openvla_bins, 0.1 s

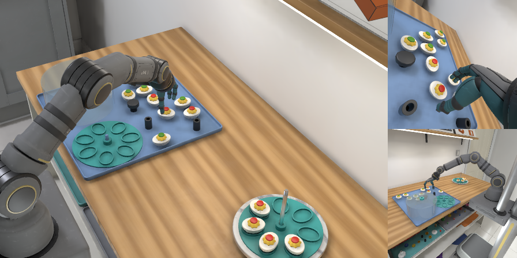R -81 -78 1587, -1 77 64, 35 -60 72, 62, tips 12 2 105, 20 77 105, 6 77 105. Base. Camera 1021, 0 -77 -64

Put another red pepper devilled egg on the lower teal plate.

128 128 129 127 128 128 197 128 128 128 128 128 128 128 128 128 128 128 128
